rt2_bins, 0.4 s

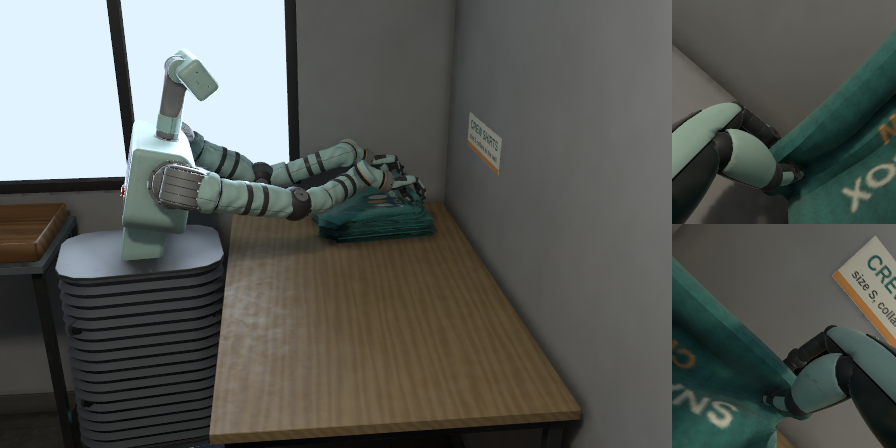R 810 -17 112, 55 -3 -84, 84 -5 55, 4, tips 13 28 105, 20 44 106, 2 45 107. L 821 193 112, 55 -2 -84, -84 5 -55, 2, tips 12 -29 105, 17 -44 106, 3 -45 107. Base. Camera 65 -1875 856, 23 89 -38, 97 -25 0

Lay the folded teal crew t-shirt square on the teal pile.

0 129 129 125 128 128 128 255 128 128 128 128 128 128 128 128 128 129 128 125 128 128 128 255 128 128 128 128 128 128 128 128 128 128 128 128
